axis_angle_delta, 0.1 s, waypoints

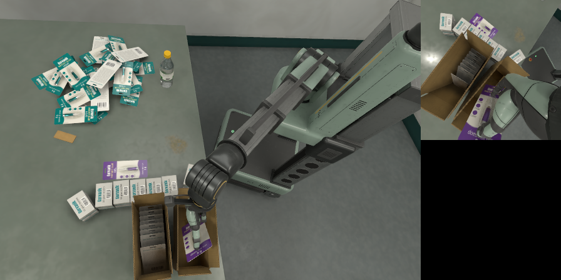R 332 739 1009, -32 71 -63, 23 -58 -78, 50, tips 17 2 125, 15 90 126, 6 44 67, -10 42 60. Camera 398 817 1731, -4 -45 -89, -95 -27 18

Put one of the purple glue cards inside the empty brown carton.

position: -0.1 0.0 -7.2; rotation: 0.86 -0.50 -0.06 2.4; gripper: 3.6; thumb: 0.0 0.4 0.0; index: 0.0 -0.4 0.0; middle: 0.0 0.0 0.0; ring: 0.0 -0.1 0.0
